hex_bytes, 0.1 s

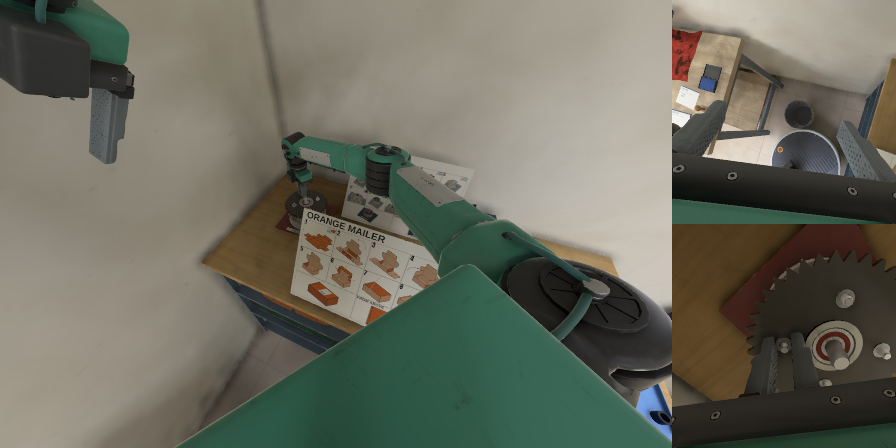R -136 605 698, 1 100 0, 60 0 -80, 15. L -248 96 152, -56 80 -21, 25 40 88, 110. Base. Head -30 49. Camera 715, 0 75 66, 100 0 0

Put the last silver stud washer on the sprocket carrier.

7F58057F681080C800C64800800800800800800000800800800800800
